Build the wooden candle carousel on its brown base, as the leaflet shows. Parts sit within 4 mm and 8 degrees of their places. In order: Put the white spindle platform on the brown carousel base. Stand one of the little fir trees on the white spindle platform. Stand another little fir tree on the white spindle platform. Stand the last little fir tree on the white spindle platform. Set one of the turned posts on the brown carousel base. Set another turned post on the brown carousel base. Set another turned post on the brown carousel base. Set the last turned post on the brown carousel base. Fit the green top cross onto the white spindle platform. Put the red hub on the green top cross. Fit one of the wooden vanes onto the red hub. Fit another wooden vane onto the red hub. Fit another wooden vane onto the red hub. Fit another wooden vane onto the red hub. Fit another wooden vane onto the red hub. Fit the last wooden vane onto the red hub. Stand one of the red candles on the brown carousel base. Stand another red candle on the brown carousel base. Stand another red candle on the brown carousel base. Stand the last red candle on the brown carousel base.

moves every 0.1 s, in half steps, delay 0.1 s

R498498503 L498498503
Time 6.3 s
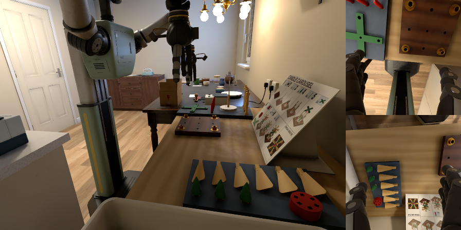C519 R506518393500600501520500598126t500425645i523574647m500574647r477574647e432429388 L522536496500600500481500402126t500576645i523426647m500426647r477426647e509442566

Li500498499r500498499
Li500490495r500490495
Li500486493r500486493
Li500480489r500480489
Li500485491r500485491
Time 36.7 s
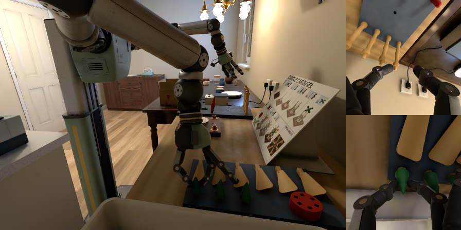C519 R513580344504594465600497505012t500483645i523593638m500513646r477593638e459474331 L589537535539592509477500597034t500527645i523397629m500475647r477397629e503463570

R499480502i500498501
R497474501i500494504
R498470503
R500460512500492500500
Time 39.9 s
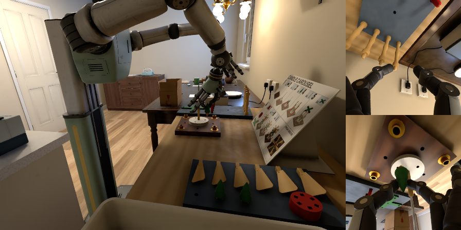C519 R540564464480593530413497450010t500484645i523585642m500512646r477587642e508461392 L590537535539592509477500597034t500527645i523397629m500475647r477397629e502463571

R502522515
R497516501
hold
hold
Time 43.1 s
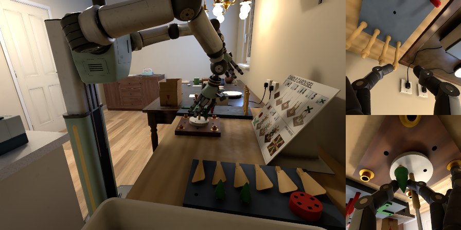C519 R538573469478595523417494444009t500485644i523585642m500512646r477587642e510466400 L589537535539592509477500597034t500527645i523397629m500475647r477397629e502463571

hold
Rm500496499
Rt500498502i500517487m500503502r500516488
Rt500501502m500500502
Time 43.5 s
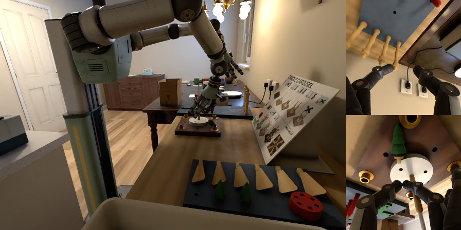C519 R538574469478595523417494444000t500488643i523588640m500506645r477589640e510466400 L590537535539592509477500597034t500527645i523397629m500475647r477397629e502463571

Rm500499502r500514489
R498498499t500504501m500497501
Rt500505500
Rt500501499m500499499
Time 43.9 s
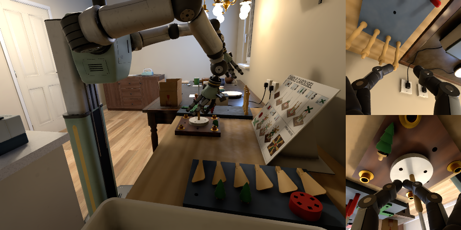C519 R538574469478595523417494444000t500490645i523602629m500506647r477602630e510466400 L590537535539592509477500597034t500527645i523397629m500475647r477397629e502463571

Rt500505498i500499501m500493497r500499501
Rt500504498i500496503r500496504
Ri500495504r500494505
Ri500495504
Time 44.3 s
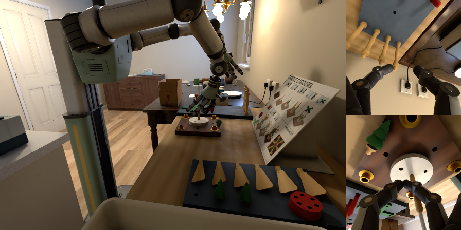C519 R538574469478595523417494444000t500491645i523599631m500505647r477599632e510466400 L590537535539592509477500597034t500527645i523397629m500475647r477397629e502463571

Rr500497503
Ri500497503r500497502
Rt500503499i500497503m500495498
Ri500496503r500499500
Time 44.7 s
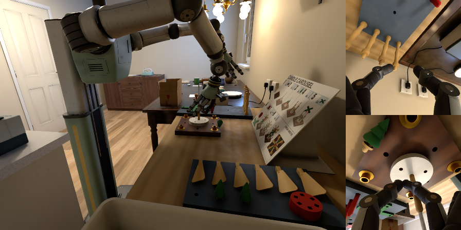C519 R538574469478595523417494444000t500491645i523596635m500505647r477593637e510466400 L590537535539592509477500597034t500527645i523397629m500475647r477397629e502463571

R494494491t500502499m500496498
R484486472t500496499i500501499m500504499r500503498
R475480452498504499500t500488500i500508494m500514500r500511491
R465486434497514498500t500485500i500509493m500518500r500510492e481478435
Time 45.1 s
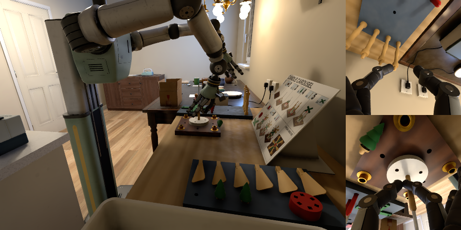C519 R536572464479595522416494445002t500488644i523595635m500508646r477593637e509464393 L590537535539592509477500597034t500527645i523397629m500475647r477397629e502463571

R463494431495528497500i500507494m500515501r500507494
R472496446491548495500
R482498464487564494500t500497500m500503500r500504496
R489498472484572495500i500501499r500506495
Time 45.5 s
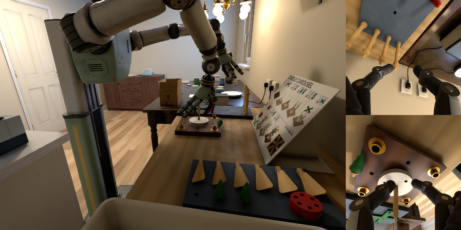C519 R530571452490597521403495477029t500476645i523602629m500523647r477597634e504462379 L589537535539592509477500597034t500527645i523397629m500475647r477397629e502463571

R490498475482572499500e496500491
R492500474481570500500e501496505
R498500476481570500500
R500498477484572504500
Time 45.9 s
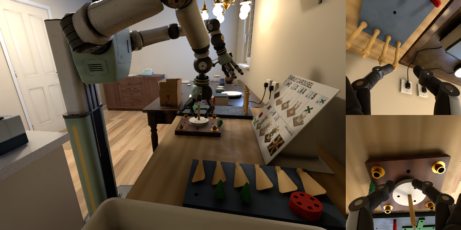C519 R530571446500599510405497530029t500476645i523602629m500523647r477602629e503462378 L589537535539592509477500597034t500527645i523397629m500475647r477397629e502463571

R503498476484572507500
R506500475483572508500
R509498477485572510500e512510523
R511498478487572513500e510506522
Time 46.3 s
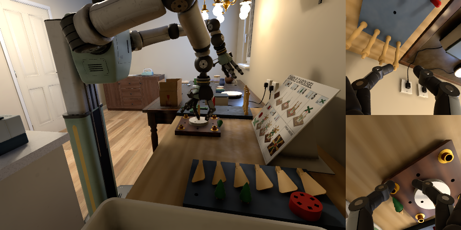C519 R531571441497600499435499576029t500476645i523602629m500523647r477603629e505464381 L590537535539592509477500597034t500527645i523397629m500475647r477397629e502463570

R512498479489572514500
R512500479491572515500
R514500481493572515500
R517498480495572516500e504512505
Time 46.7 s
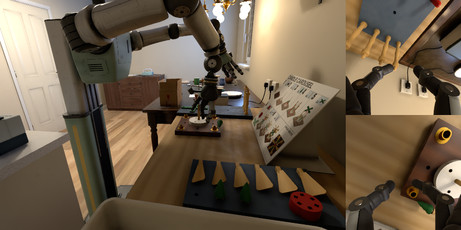C519 R534571437484599497484500599029t500476645i523602629m500523647r477603629e507467383 L590537535539592509477500597034t500527645i523397629m500475647r477397629e502463571

R518498478499572518500e502506504
R519498481501570517500e500514493
R519500481501572517500
R518500483504572516500
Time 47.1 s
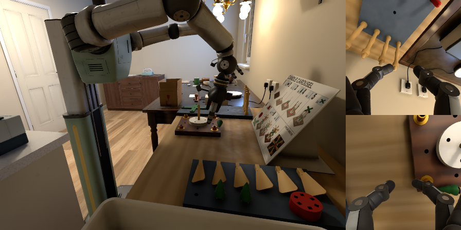C519 R538571433473596507531502595029t500476645i523602629m500523647r477603629e506469382 L589537535539592509477500597034t500527645i523397629m500475647r477397629e502463571

R518500483508572514500
R519500484511572513500
R521500489512570512500
R520502494512570512500
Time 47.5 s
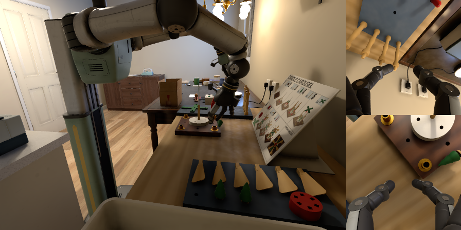C519 R543571430472592528576504565029t500476645i523602629m500523647r477603629e503477373 L590537535539592509477500597034t500527645i523397629m500475647r477397629e502463571

R521504501514572511500
R518506509516572508500
R512506514516572505500
R509506520517574503500
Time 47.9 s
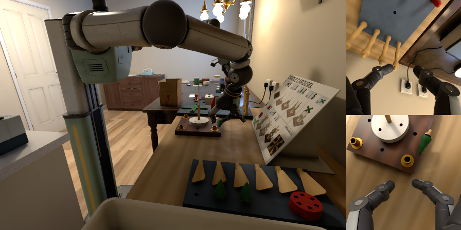C519 R548572432487586549599506516029t500476645i523602629m500523647r477603629e496487360 L590537535539592509477500597034t500527645i523397629m500475647r477397629e502463571

R508506533516566500500
R508510552513552498500
R513512567508534498500e504528512
R514514569e524520533
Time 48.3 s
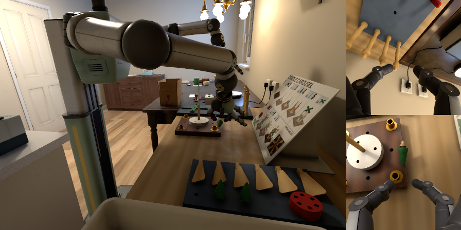C519 R551574443512580559595507470029t500476645i523602629m500523647r477603629e487498352 L589537535539592509477500597034t500527645i523397629m500475647r477397629e502463571

R511518558e528516538
R505522538e520514529
R500520519
hold
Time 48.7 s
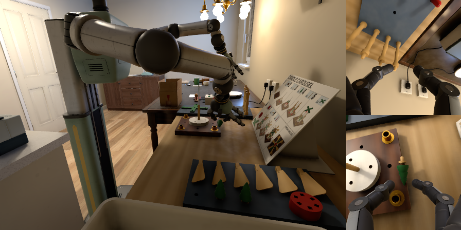C519 R553578452513580559595507469029t500476645i523602629m500523647r477603629e491501357 L590537535539592509477500597034t500527645i523397629m500475647r477397629e502463570

R498500499
hold
hold
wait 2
R497498501
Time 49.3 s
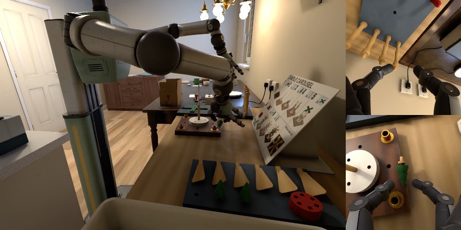C519 R553579452513580559595507469029t500476645i523602629m500523647r477603629e491502358 L590537535539592509477500597034t500527645i523397629m500475647r477397629e502463571

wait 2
R499512509503504499500
R500524516
R500528516503504499500
R502526513
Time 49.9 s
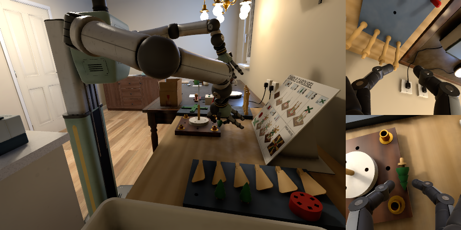C519 R554584455514579560594508467029t500476645i523602629m500523647r477603629e492505359 L590537535539592509477500597034t500527645i523397629m500475647r477397629e502463571

R501520510
R499516506
R498508503
hold
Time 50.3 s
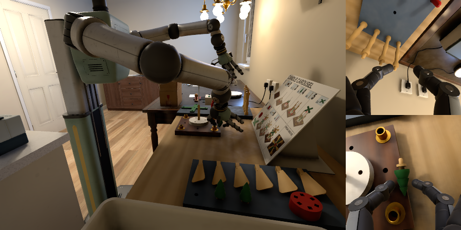C519 R554587456515579560594508467029t500476645i523602629m500523647r477603629e492507361 L589537535539592509477500597034t500527645i523397629m500475647r477397629e502463571

hold
R498502499t500501500m500498500
Rt500504500m500495500
R498504499
Rt500504500m500495500
Rt500505500m500495500
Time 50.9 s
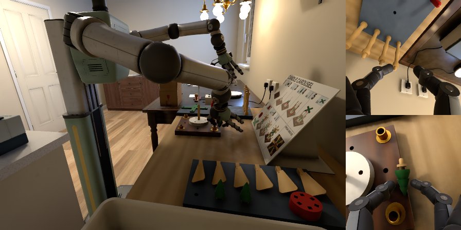C519 R554587457514578560594508467024t500477645i523602629m500519647r477603629e492507361 L589537535539592509477500597034t500527645i523397629m500475647r477397629e502463570

Rm500495500
Rt500505500m500495500
Rt500506500m500495500
R499504497m500495500
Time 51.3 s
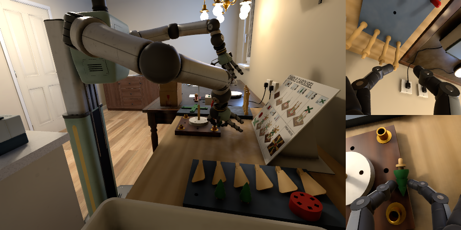C519 R554587457514578561594508467017t500478645i523602629m500513647r477603629e492507361 L589537535539592509477500597034t500527645i523397629m500475647r477397629e502463570

Rt500506499m500495500
Rt500503499m500498499
Rt500506498i500498502m500494497r500498501
Rt500508497i500496504m500492496r500495504
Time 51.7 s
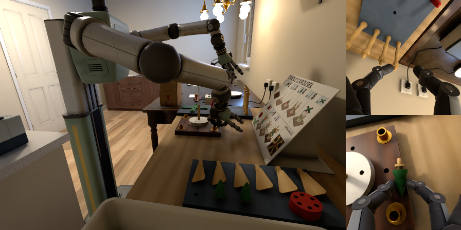C519 R554587457514578561594508467014t500479646i523602629m500511647r477603629e492507361 L589537535539592509477500597034t500527645i523397629m500475647r477397629e502463570

Ri500494505r500494505
Ri500494505r500494505
R499504497i500494505r500494505
R499496497i500494505r500494505
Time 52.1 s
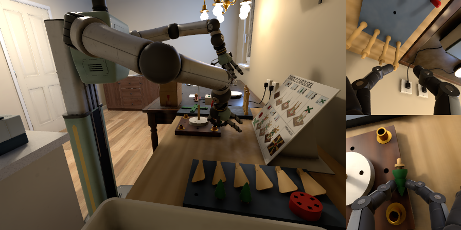C519 R554587457514578561594508467012t500480645i523597634m500510646r477596635e492507361 L589537535539592509477500597034t500527645i523397629m500475647r477397629e502463570

R499486497i500493505r500493505
R498476499t500506498i500495503m500494498r500496503
R497470501t500505499i500499500m500496499r500501499
R497468501i500499500
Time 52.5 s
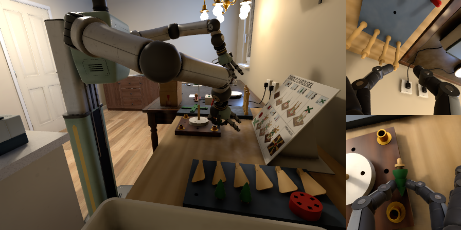C519 R554584456515579560594508467012t500480645i523589639m500511646r477590639e492505360 L590537535539592509477500597034t500527645i523397629m500475647r477397629e502463571

R497472501t500504499r500503497e506484501
R497484501r500501499e507488504
Ri500501500m500494498r500499501
hold
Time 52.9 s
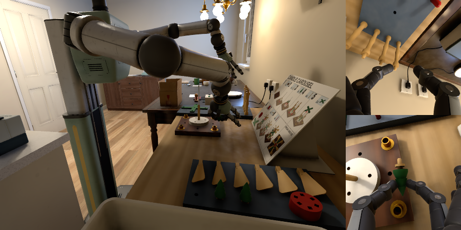C519 R554579456515579560594507467012t500481645i523589639m500511647r477593637e492503359 L590537535539592509477500597034t500527645i523397629m500475647r477397629e502463571

R498498499
R497496498500498500500i500500499r500501499
R498484496497486501500i500501499r500502498
R498472492490474501500
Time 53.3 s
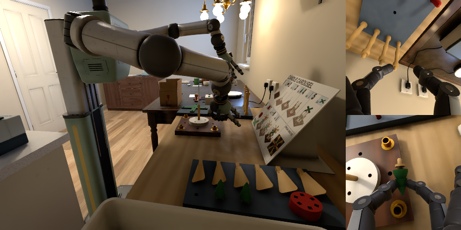C519 R554579456513579560595508469012t500481645i523590639m500511647r477592638e493502360 L589537535539592509477500597034t500527645i523397629m500475647r477397629e502463571

R499472486483454501500i500501500r500499500
R497482482476438502500
R497486482473430498500
R494486482473428495500i500500499m500493497r500498501e553430598
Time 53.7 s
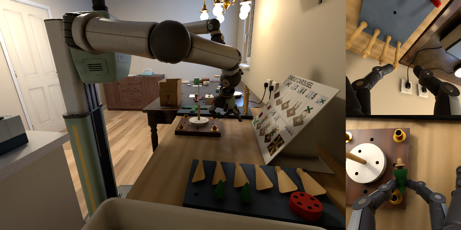C519 R553575452492587549600506505012t500481645i523592638m500511647r477591637e503490373 L590537535539592509477500597034t500527645i523397629m500475647r477397629e502463571

R490484482470430491500t500505499i500501499m500492497r500498502e543432594
R487480483472432485500t500505498i500499500m500492496r500497502e529438583
R484478483474430482500t500506498i500495503m500491496r500495503e517442564 Le504500493
R483480482476430478500m500492497
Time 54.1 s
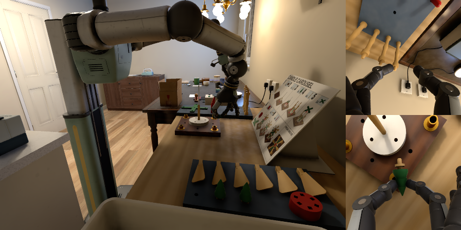C519 R551571448481596522584504554012t500481645i523591638m500511646r477589639e509476388 L590536535539592509477500597034t500527645i523397629m500475647r477397629e502462571

R480484483477432477500t500504499m500495498r500498501
R482482484481432474500i500501500r500502499
R478488482484432472500i500502499r500503498
R477490479488432469500i500503498r500503498e487460476
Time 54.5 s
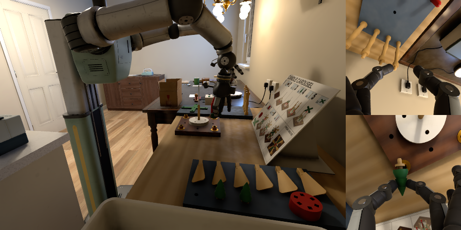C519 R548568444494600499546503589012t500481645i523588640m500511647r477587640e508466389 L590537535539592509477500597034t500527645i523397629m500475647r477397629e502463571

R477492479494432468500e482466461
R476494481496434467500e477474449
R475496483502434466500e471486433
R474496484506434464500m500493498r500501500e462494416
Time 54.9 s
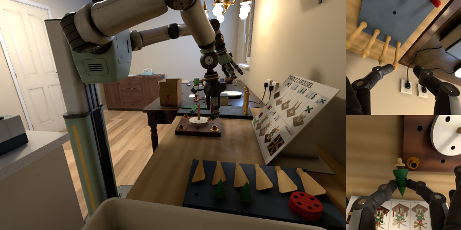C519 R544567440520598498496502600012t500481645i523590639m500511647r477589639e503460378 L589537535539592509477500597034t500527645i523397629m500475647r477397629e502463571

R470498491512436465500t500505498i500499501m500493497r500500501e456514407
R469500500516434465500i500497502m500492497r500498502e446530400
R467502515521436466500t500506498i500496503m500491496r500496502e433562387
R463502529525438466500i500496502r500498501e426586392
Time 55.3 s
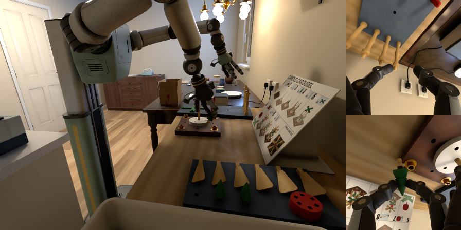C519 R539567440540589523449501586012t500481645i523588640m500511647r477589640e491467356 L589537535539592509477500597034t500527645i523397629m500475647r477397629e502463570

R462502540530438469500i500497502r500498501e428578414
R463500553534438471500r500496502e439572439 Le503502495
R460500562540440473500i500497501e451582458 Le503500495
R462502563542442477500i500499500e474570482
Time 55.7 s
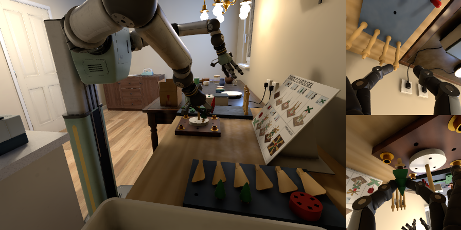C519 R530567450538570561416499555012t500481645i523585642m500511646r477585642e477483341 L589537535539592509477500597034t500527645i523397629m500475647r477397629e502463570

R466508556541450483500
R473512549535460489500i500499500r500499501
R481522531522476495500
R490526513508490498500t500505498m500493497
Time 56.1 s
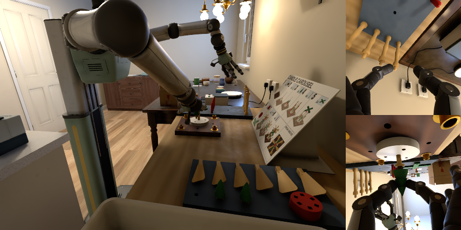C519 R524568462520546586403498524012t500481645i523583642m500511646r477583643e478493343 L590537535539592509477500597034t500527645i523397629m500475647r477397629e502463570

R495518504503496499500t500504499i500503499m500495498r500502499
Ri500505497r500505497
Ri500506497r500506496
Ri500505497
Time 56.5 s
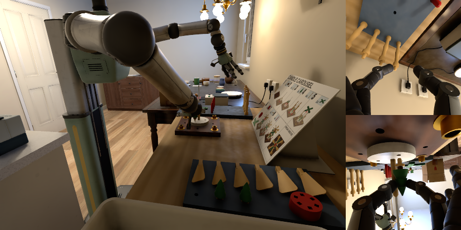C519 R523571463518544588402498521012t500481645i523585641m500511646r477585642e479495344 L589537535539592509477500597034t500527645i523397629m500475647r477397629e502462570

R498500499
R498502499i500502499r500502499
R497506498499500497500
R496506500
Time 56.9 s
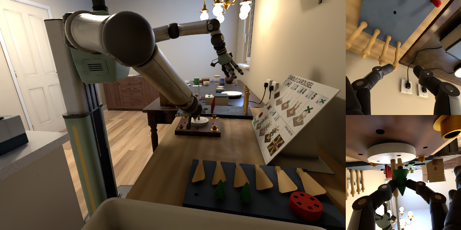C519 R523572463518544588402498521012t500481645i523590639m500511646r477589639e479495344 L590537535539592509477500597034t500527645i523397629m500475647r477397629e502462570

R498506499
R499506502
R497506501
hold
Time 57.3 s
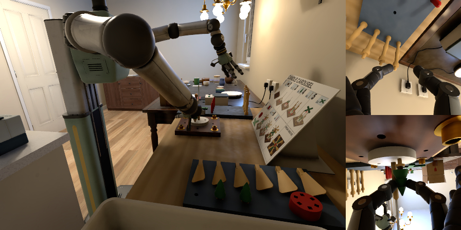C519 R523573463519544588402499521012t500481645i523590639m500511646r477590639e479496344 L589537535539592509477500597034t500527645i523397629m500475647r477397629e502462570

hold
hold
R500496500m500493497
R500494500t500505498i500498501m500492497r500498501
